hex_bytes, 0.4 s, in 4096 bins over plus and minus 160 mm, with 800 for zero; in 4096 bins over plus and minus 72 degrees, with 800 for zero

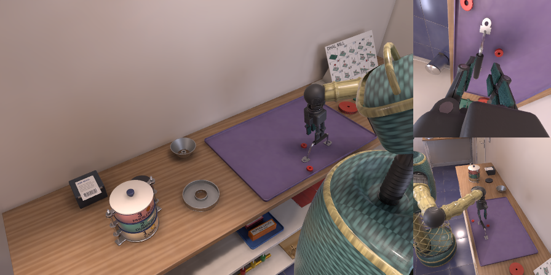R 467 945 1142, 23 96 15, -56 1 83, 36. Base. Camera 1087, -2 65 76, 100 3 0

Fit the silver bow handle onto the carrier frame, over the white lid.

7127D38627EF7FB7C7AE1800800800
